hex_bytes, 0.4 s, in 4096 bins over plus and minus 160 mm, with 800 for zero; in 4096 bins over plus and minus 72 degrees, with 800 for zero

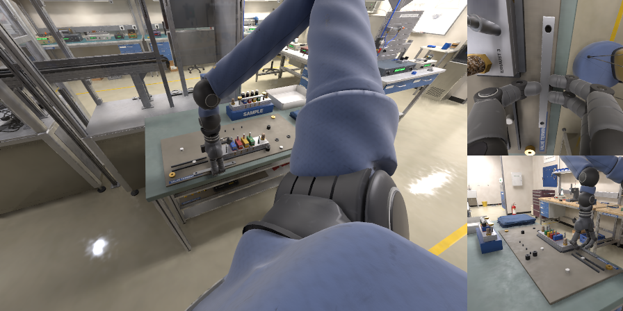R -87 571 500, 0 100 0, 36 0 -93, 9, tips 0 -17 158, 15 14 160, -15 15 158. Base. Head -48 44. Camera 586, 0 70 72, 100 0 0

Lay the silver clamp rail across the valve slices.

7FF7FF76D800800800FFF800800800800800800800800800800800800800800
